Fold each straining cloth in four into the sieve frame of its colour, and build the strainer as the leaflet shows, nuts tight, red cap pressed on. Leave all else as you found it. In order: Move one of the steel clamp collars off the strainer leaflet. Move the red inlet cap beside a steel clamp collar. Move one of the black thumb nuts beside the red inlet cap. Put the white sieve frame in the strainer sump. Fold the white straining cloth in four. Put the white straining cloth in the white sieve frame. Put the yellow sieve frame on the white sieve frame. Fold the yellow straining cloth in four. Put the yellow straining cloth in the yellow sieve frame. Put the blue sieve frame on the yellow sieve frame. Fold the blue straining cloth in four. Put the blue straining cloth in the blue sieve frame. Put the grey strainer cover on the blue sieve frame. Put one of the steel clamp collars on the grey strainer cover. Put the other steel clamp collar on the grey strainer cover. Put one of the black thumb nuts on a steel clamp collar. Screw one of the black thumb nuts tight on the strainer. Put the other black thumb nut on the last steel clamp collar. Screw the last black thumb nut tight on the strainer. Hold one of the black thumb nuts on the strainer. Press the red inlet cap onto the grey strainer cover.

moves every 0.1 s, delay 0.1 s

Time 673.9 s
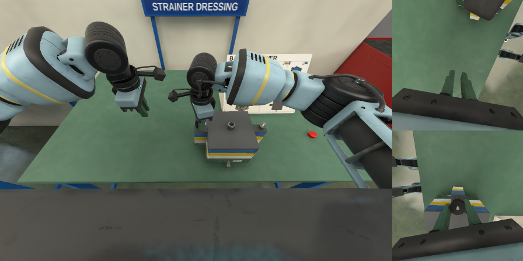C555 R505606330499600500473500596033e579555306 L458589330500599515500515401016e389551291 E500554

R500500500500500500495
R500500500500500500504
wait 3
R500500500500503500500
R500500500500518500500
R500500500500533500500
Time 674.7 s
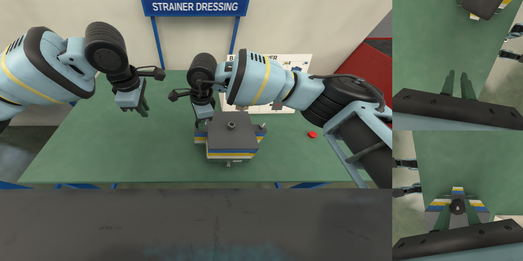C555 R505606330499600500475500597033e579555306 L458589330500599514500514401016e389551291 E500554

R500500500500539500500
R500500500500539500500
R500500500500539500500
R500500500500539500500
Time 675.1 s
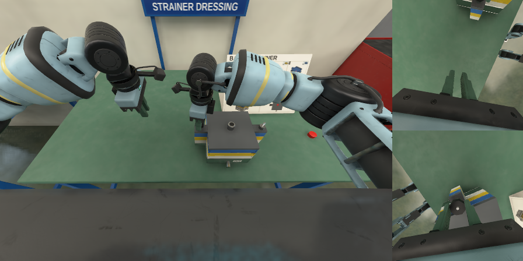C555 R505606330499600501535500594033e579556306 L458589330500599514500514401016e389551291 E500554

R500500500500540500500
R500500500500540500500
R500500500500540500500
R500500500500539500500
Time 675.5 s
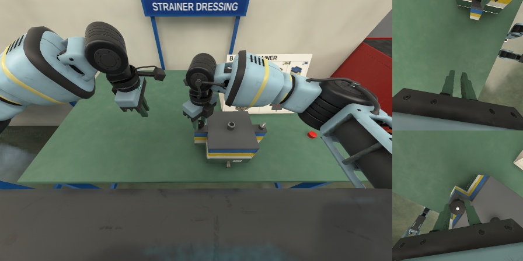C555 R505606330500600501578500563033e579557306 L458589330500599514500514401016e389551291 E500554

R500500500500539500500
R500500500500540500500
R500500500500540500500
R500500500500540500500
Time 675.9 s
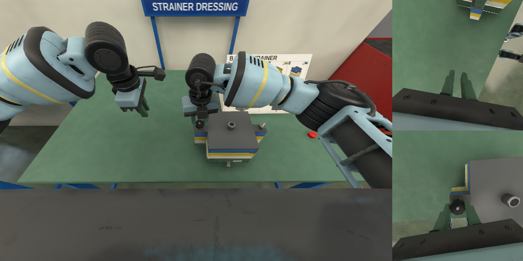C555 R505606330501600501600499509033e578558306 L458589330500599514500514401016e389551291 E500554

R500500500500539500500
R500500500500539500500
R500500500500540500500
R500500500500540500500
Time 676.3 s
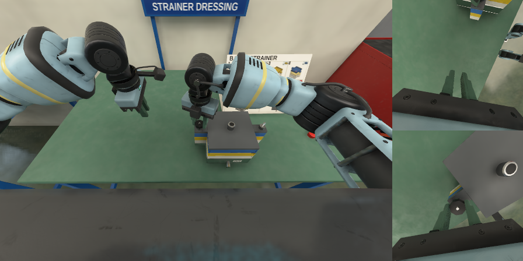C555 R505606330501600501587499451033e577560306 L458589330500599514500514401016e389551291 E500554

R500500500500540500500
R500500500500540501500
R500500500500536501500
R500500500500521500500
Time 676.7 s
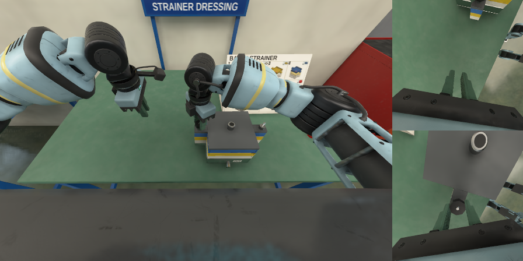C555 R505606330501600500544499410033e577562306 L458589330500599514500514401016e389551291 E500554

R500500500500507500500
hold
hold
R500500500500500500518
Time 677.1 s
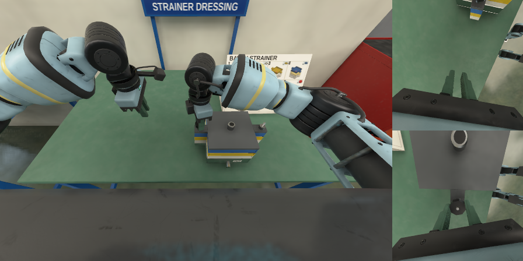C555 R505606330501600500526499404033e577563305 L458589330500599515500515401016e389551291 E500554

hold
hold
hold
hold
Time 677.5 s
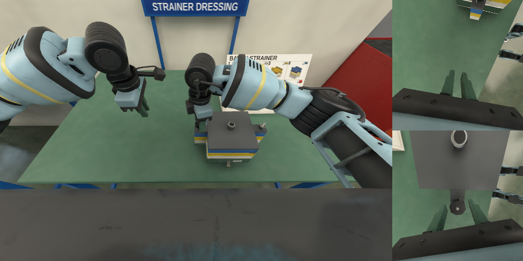C555 R505606330501600500526499403051e577563305 L458589330500599514500514401016e389551291 E500554

hold
R500500500500495500500
R500500500500477500500
R500500500500460500500
R500500500500452500500
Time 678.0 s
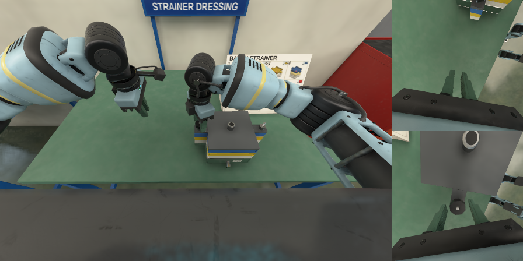C555 R505606330501600500555499417051e577562306 L458589330500599514500514401016e389551291 E500554

R500500500500450500500
R500500500500450500500
R500500500500451500500
R500500501500451500500
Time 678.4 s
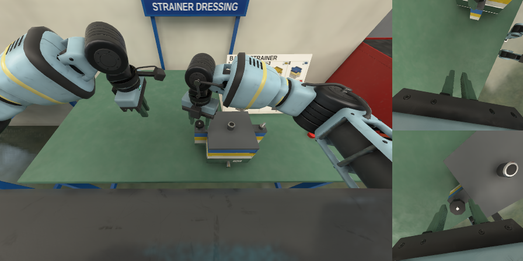C555 R505606330501600500595499468051e578560306 L458589330500599514500514401016e389551291 E500554

R500500501501450500500
R500500500500450500500
R500500499500451500500
R499500500500451500500
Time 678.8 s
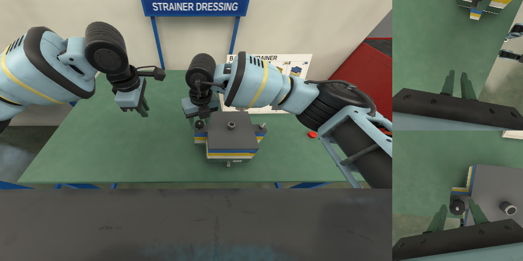C555 R505606330500600501587499549051e578558306 L458589330500599514500514401016e389551291 E500554

R500500500500450500500
R500500500500450500500
R500500500500451500500
R500500500500451500500
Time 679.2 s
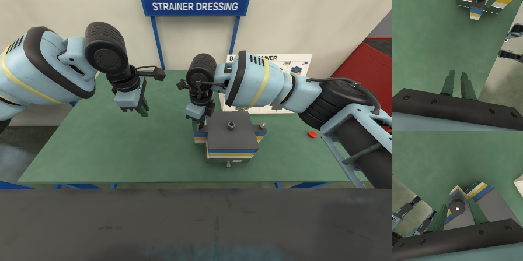C555 R505606330499600501539499592051e579557306 L458589330500599514500514401016e389551291 E500554

R500499500500451500500
R500499500500458500500
R500500500500477500500
hold
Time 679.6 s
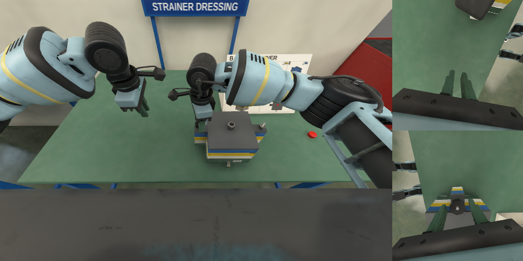C555 R505606330499600500474499597051e579555306 L458589330500599515500515401016e389551291 E500554

hold
hold
hold
R500500500500500500495
hold
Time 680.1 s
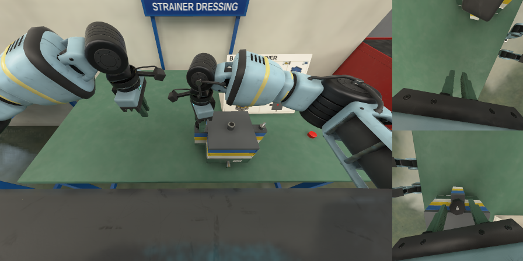C555 R505606330499600500474500597049e579555306 L458589330500599514500514401016e389551291 E500554

R500500500500500500495
hold
R500500500500500500495
hold
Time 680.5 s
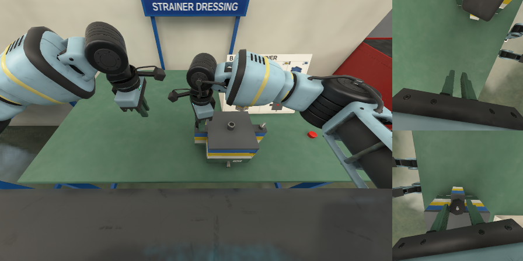C555 R505606330499600500474500597036e579555306 L458589330500599514500514401016e389551291 E500554

R500500500500500500495
hold
R500500500500500500495
hold
R500500500500500500495
R500500500500500500504
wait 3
R500500500500506500500
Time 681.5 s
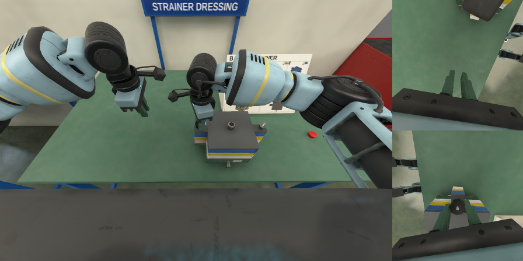C555 R505606330499600500474500596033e579555306 L458589330500599514500514401016e389551291 E500554

R500500500500521500500
R500500500500534500500
R500500500500539500500
R500500500500540501500
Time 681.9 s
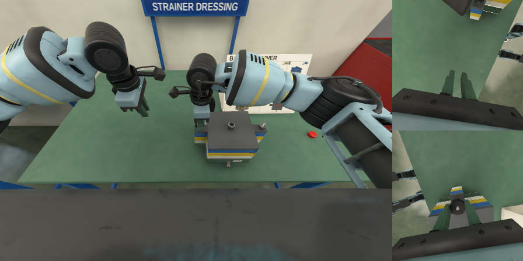C555 R505606330499600500509500600033e579556306 L458589330500599514500514401016e389551291 E500554

R500500500500540501500
R500500500500540500500
R500500500500540500500
R500500500500539500500
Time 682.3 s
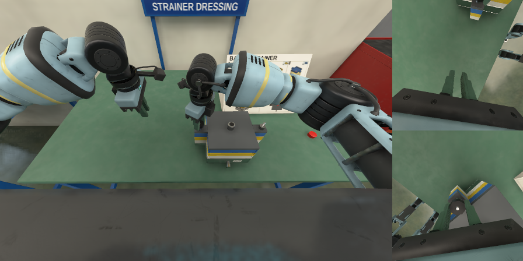C555 R505606330499600501558500581033e579557306 L458589330500599514500514401016e389551291 E500554

R500500500500539500500
R500500500500540500500
R500500500500540500500
R500500500500540500500
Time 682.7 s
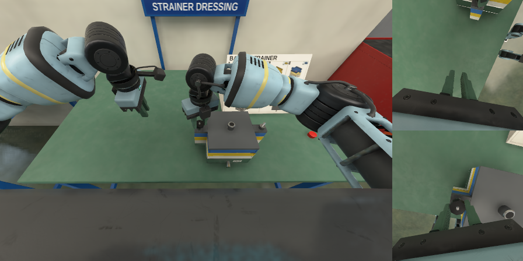C555 R505606330500600501596499527033e578559306 L458589330500599514500514401016e389551291 E500554

R500500500500539500500
R500500500500539500500
R500500500500540500500
R500500500500540500500
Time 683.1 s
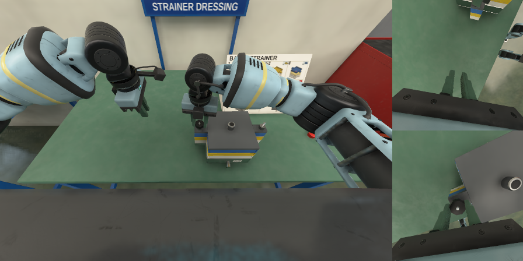C555 R505606330501600501595499469033e577561306 L458589330500599514500514401016e389551291 E500554

R500500500500540501500
R500500500500540501500
R500500500500539500500
R500500500500539500500
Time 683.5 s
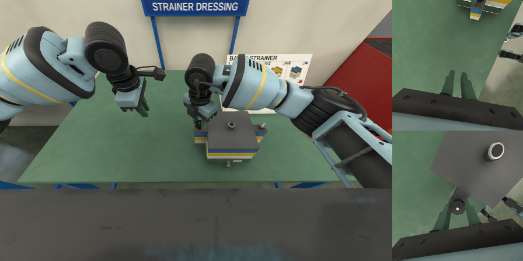C555 R505606330501600500566499425033e577562305 L458589330500599514500514401016e389551291 E500554

R500500500500534500500
R500500500500518500500
R500500500500505500500
hold
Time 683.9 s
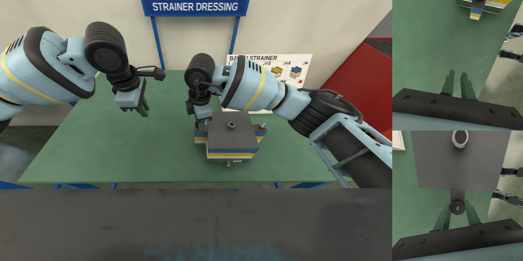C555 R505606330501600500526499404033e576564305 L458589330500599514500514401016e389551291 E500554

hold
R500500500500500500518
hold
hold
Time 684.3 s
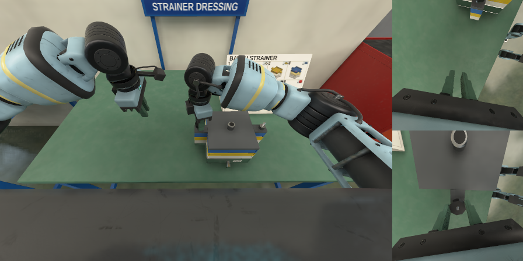C555 R505606330501600500526499403049e576564305 L458589330500599514500514401016e389551291 E500554

hold
hold
R500500500500492500500
R500500500500473500500
R500500500500457500500
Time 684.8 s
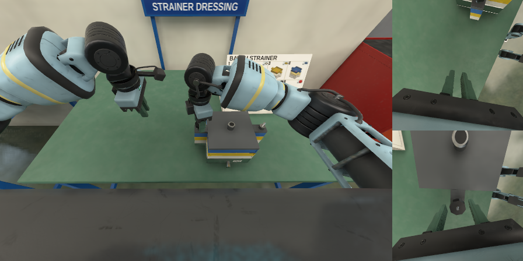C555 R505606330501600500536499407051e577563305 L458589330500599514500514401016e389551291 E500554

R500500500500451500500
R500500500500451500500
R500500501500451500500
R500500501500450500500
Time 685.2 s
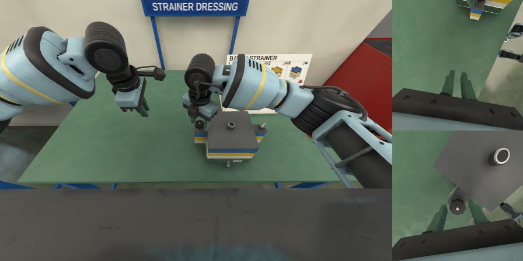C555 R505606330501600501589499454051e577561306 L458589330500599514500514401016e389551291 E500554

R500500500500450500500
R500500499500451500500
R500499500500451501500
R500500500500450501500
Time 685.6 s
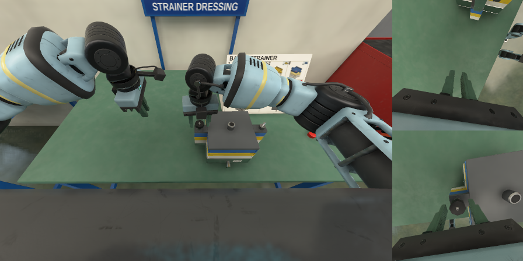C555 R505606330500600501596500526051e578559306 L458589330500599514500514401016e389551291 E500554

R500500500501450500500
R499500500501451500500
R499500500500451500500
R500500500500450500500
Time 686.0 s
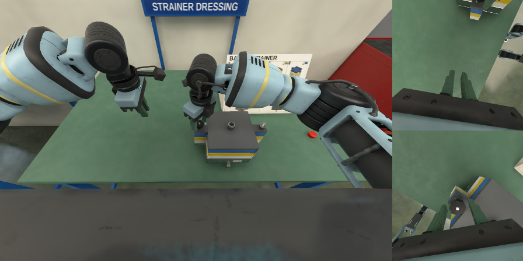C555 R505606330499600501553500585051e579557306 L458589330500599515500515401016e389551291 E500554

R501500500500450500500
R501500500500451500500
R500500500500462500500
R499500500500481500500
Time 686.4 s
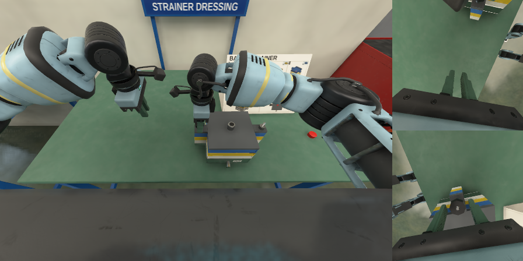C555 R505606330498600500490500599051e579556306 L458589330500599514500514401016e389551291 E500554

hold
R500500500
hold
hold
R500500500500501500495
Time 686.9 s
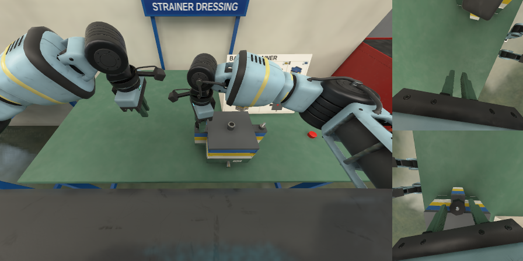C555 R505606330498600500473500596051e579556306 L458589330500599514500514401016e389551291 E500554

hold
R500500500500500500495
hold
R500500500500500500495
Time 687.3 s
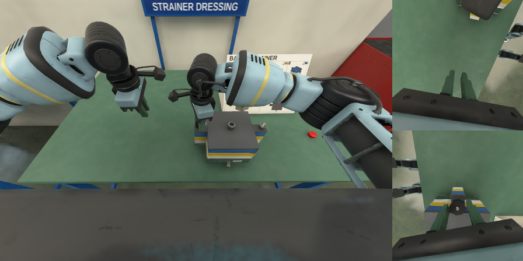C555 R505606330498600500474500597041e579556306 L458589330500599514500514401016e389551291 E500554

hold
R500500500500500500495
hold
R500500500500500500495
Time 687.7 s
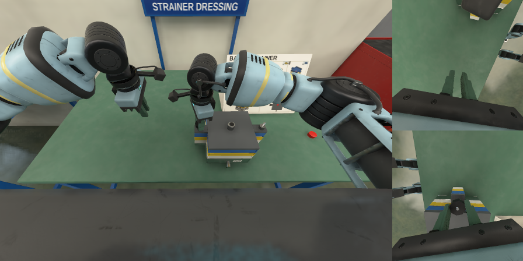C555 R505606330498600500474500597033e579556306 L458589330500599514500514401016e389551291 E500554

hold
R500500500500500500495
R500500500500500500504
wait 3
R500500500500509500500
R500500500500525500500
R500500500500536500500
R500500500500539500500
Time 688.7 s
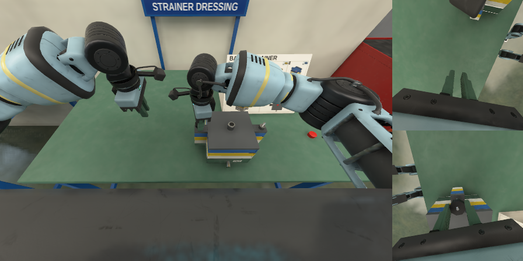C555 R505606330498600500491500600033e579556306 L458589330500599514500514401016e389551291 E500554

R500500500500539500500
R500500500500539500500
R500500500500540500500
R500500500500540500500
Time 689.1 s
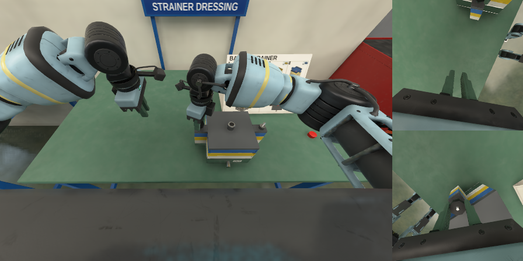C555 R505606330499600501548500588033e579558306 L458589330500599514500514401016e389551291 E500554

R500500500500539500500
R500500500500539500500
R500500500500540500500
R500500500500540500500
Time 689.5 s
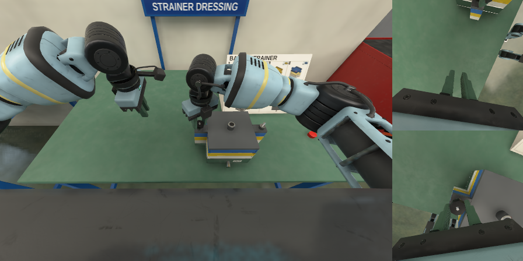C555 R505606330500600502589500546033e578559306 L458589330500599514500514401016e389551291 E500554

R500500500500540500500
R500500500500540500500
R500500500500539500500
R500500500500539500500
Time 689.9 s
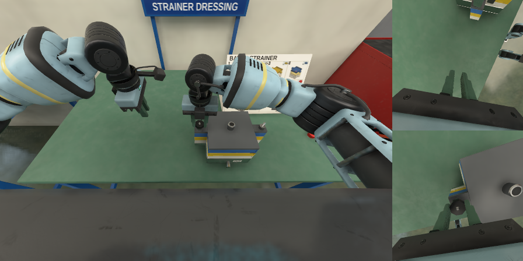C555 R505606330501600501598499480033e577561306 L458589330500599514500514401016e389551291 E500554

R500500500500540501500
R500500500500541501500
R500500500500484500500
hold
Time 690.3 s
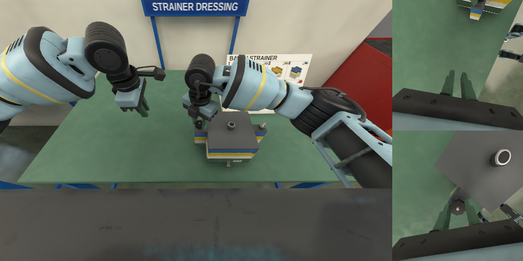C555 R505606330501600501576500435033e577563305 L458589330500599514500514401016e389551291 E500554

hold
hold
hold
R500500500500500500518
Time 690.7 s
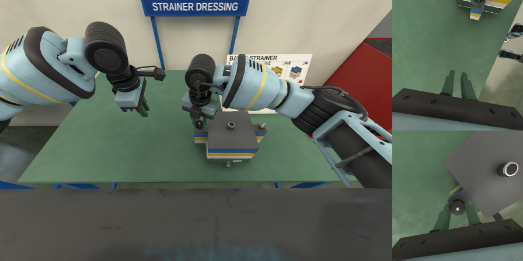C555 R505606330501600501591500458033e577562306 L458589330500599514500514401016e389551291 E500554

hold
hold
hold
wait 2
R500500500500489500500
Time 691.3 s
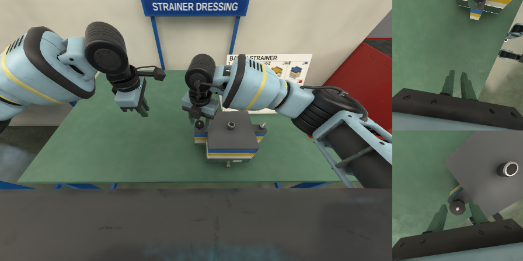C555 R505606330501600501591500458051e577562306 L458589330500599514500514401016e389551291 E500554

R500500500500469500500
R500500500500454500500
R500500500500450500500
R500500500500449500500
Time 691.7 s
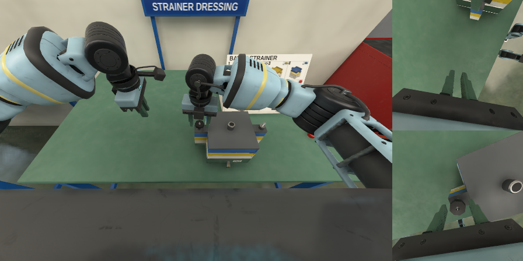C555 R505607330500600501600500507051e578560306 L458589330500599514500514401016e389551291 E500554

R499500500500453500500
R499500500500471500500
R500500500500489500500
hold
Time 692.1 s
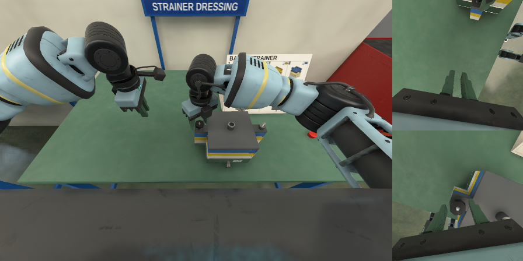C555 R505607330499600501582500558051e578559306 L458589330500599514500514401016e389551291 E500554

hold
hold
R500500500500501500495
hold
R500500500500500500495
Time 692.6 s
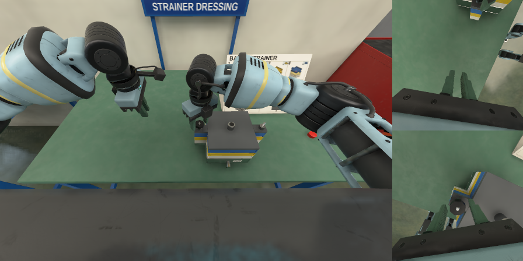C555 R505607330499600501582500558046e579559306 L458589330500599514500514401016e389551291 E500554

hold
R500500500500500500495
hold
R500500500500500500495
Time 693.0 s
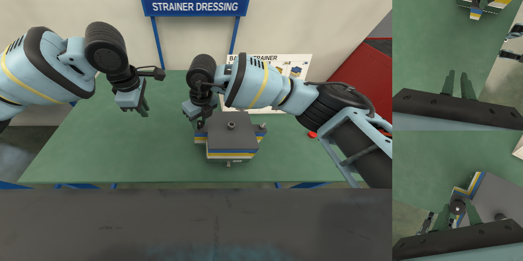C555 R505607330499600501582500558036e579559306 L458589330500599514500514401016e389551291 E500554

hold
R500500500500500500495
R500500500500500500504
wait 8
R500500500500503500500
R500500500500507500500
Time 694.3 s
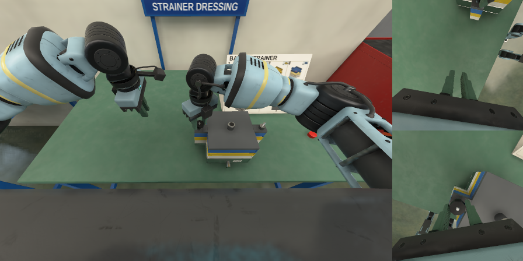C555 R505607330499600501582500558035e579559306 L458589330500599514500514401016e389551291 E500554

R500500500500510500500
R500500500500511500500
R500500500500511500500
R500500500500511500500
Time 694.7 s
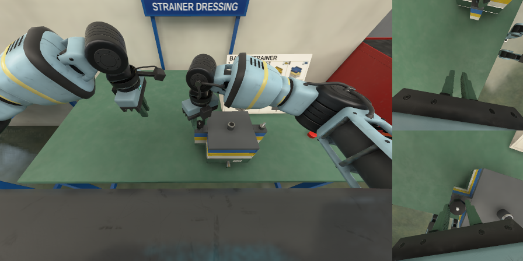C555 R505607330500600501589500545034e578560306 L458589330500599514500514401016e389551291 E500554

R500500500500511500500
R500500500500511500504
R500500500500511500500
R500500500500511500500
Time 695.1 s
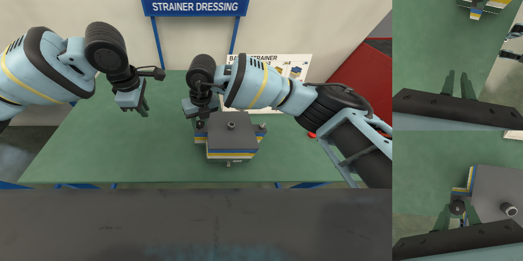C555 R505607330500600501595500532033e578560306 L458589330500599514500514401016e389551291 E500554

R500500500500511500504
R500500500500511500500
R500500500500496500500
hold
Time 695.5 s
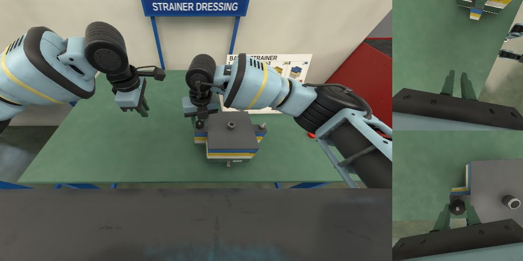C555 R505607330500600501599500517033e578560306 L458589330500599514500514401016e389551291 E500554

hold
hold
hold
R500500500500500500518
hold
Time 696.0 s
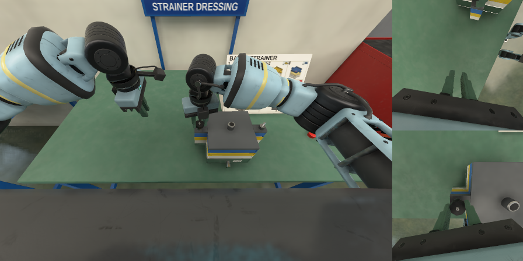C555 R505607330500600501597500523033e578560306 L458589330500599514500514401016e389551291 E500554

hold
hold
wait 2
R500500500500489500500
R500500500500468500500
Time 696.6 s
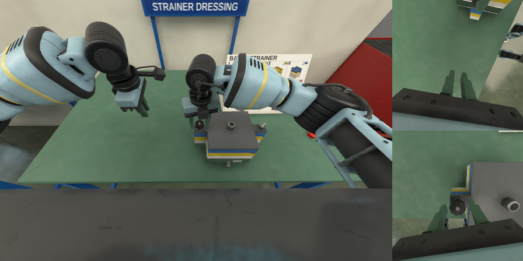C555 R505607330500600501597500525051e578560306 L458589330500599514500514401016e389551291 E500554

R500500500500454500500
R500500500500450500500
R500500500500450500500
R500500500500453500500
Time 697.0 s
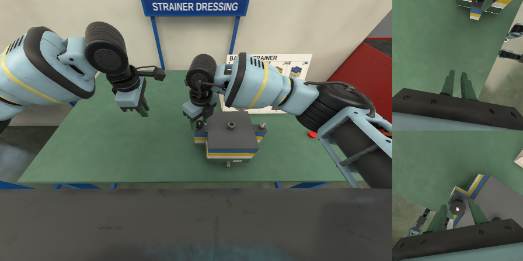C555 R505607330499600501560500580051e579558306 L458589330500599514500514401016e389551291 E500554

R500500500500471500500
R500500500500490500500
hold
R501500500
